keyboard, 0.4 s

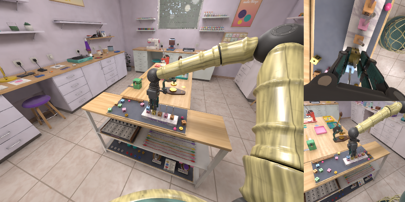R 16 462 573, 1 100 -1, -36 -1 -93, 27. Base. Head -12 36. Camera 578, 0 59 81, 100 0 0

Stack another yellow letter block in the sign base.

> f13 z15
